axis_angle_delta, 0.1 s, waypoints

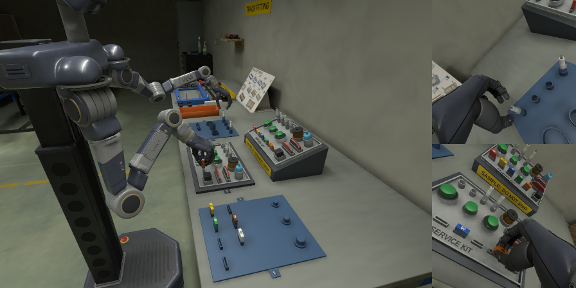R 395 -86 54, -1 0 -100, 100 -1 -1, 4, tips 15 37 124, 24 55 125, 7 56 125, -10 42 56, -22 42 51. L 612 434 100, 0 0 -100, -98 22 0, 30, tips 15 -24 124, 24 -69 125, 6 -69 125, -10 -40 66, -21 -40 59. Base. Camera 286 -843 544, 19 86 -47, 98 -22 -1

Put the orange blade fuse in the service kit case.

right position: 0.3 0.1 -1.2; rotation: -0.05 -0.59 -0.81 2.7; gripper: 0.0; thumb: 0.2 1.6 -0.6; index: -0.2 -0.9 -0.3; middle: -0.1 -0.7 -0.3; ring: 0.0 0.0 0.0; little: 0.1 0.0 0.0
left position: 0.2 -0.1 -3.5; gripper: 3.0; thumb: 0.0 0.0 0.0; index: 0.0 0.1 0.0; middle: 0.0 0.0 0.0; ring: 0.0 0.0 0.0; little: 0.0 0.0 -0.1
base: 0.0 0.0 0.0
